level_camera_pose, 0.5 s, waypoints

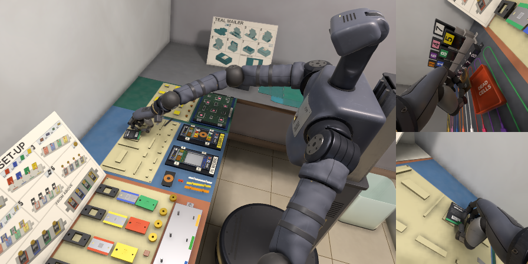R -175 774 884, -12 99 2, -98 -13 17, 4, tips 18 33 106, 18 61 108, 6 43 74, -10 40 66, -21 39 60. L -171 727 79, -18 87 -46, 98 17 -8, 0, tips 18 -40 105, 19 -52 108, 7 -45 63, -10 -43 56, -22 -42 51. Base. Camera 790, 7 65 76, 99 -10 0
R456693471488599502402487517004t500500500i500500500m500500500r500500500l500500500 L457682270482587454598517492000t500500500i500500500m500500500r500500500l500500500 B500500500

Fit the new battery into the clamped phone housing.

R456693471487599502402487517004m500500499 L457686272484587453599517497000t501489493i503514489
